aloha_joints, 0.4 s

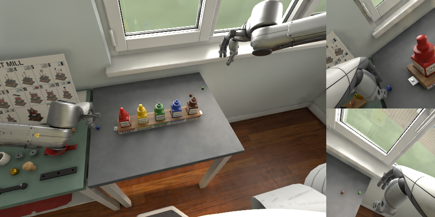R joints 100 86 -120 114 55 -39 77, 658 -419 252, 0 0 -100, 99 -11 0, 41, tips 14 22 134, 26 79 135, 7 80 135, -11 43 71. L joints 73 59 -110 121 19 -60 110, 588 193 64, -1 1 -100, -100 0 1, 12, tips 15 -31 134, 16 -71 135, 7 -47 81, -11 -44 71. Torso joints 714. Base. Head -13 51. Camera 130 -18 657, 61 -14 -78, -23 -97 0
[1.275, 1.028, -1.919, 2.108, 0.335, -1.039, 1.927, 0.12, 0.015, -0.031, 0.134, 0.016, -0.071, 0.135, 0.007, -0.047, 0.081, -0.011, -0.044, 0.071, 1.751, 1.494, -2.102, 1.997, 0.952, -0.676, 1.342, 0.40, 0.014, 0.022, 0.134, 0.026, 0.079, 0.135, 0.007, 0.080, 0.135, -0.011, 0.043, 0.071, 0.714, 0.000, 0.000, 0.000, -0.229, 0.890]

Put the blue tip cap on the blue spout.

[1.237, 1.011, -1.915, 2.076, 0.299, -1.030, 1.936, 0.12, 0.015, -0.030, 0.134, 0.016, -0.071, 0.135, 0.007, -0.047, 0.081, -0.011, -0.044, 0.071, 1.750, 1.495, -2.102, 1.999, 0.950, -0.677, 1.344, 0.40, 0.014, 0.022, 0.134, 0.026, 0.079, 0.135, 0.007, 0.079, 0.135, -0.011, 0.043, 0.071, 0.714, 0.000, 0.000, 0.000, -0.228, 0.890]
